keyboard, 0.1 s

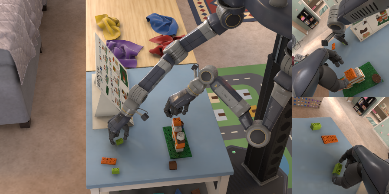R -134 1358 1237, 0 100 -1, -85 -1 -52, 27, tips 15 18 125, 15 76 125, 6 44 74, -10 40 66, -22 39 59. L 120 1209 1256, 0 100 0, 99 0 15, 43, tips 15 -18 124, 24 -76 125, 6 -75 125, -10 -41 66, -21 -39 60. Base. Camera 2138, -1 66 75, 100 1 0

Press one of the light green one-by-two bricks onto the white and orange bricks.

R> x9
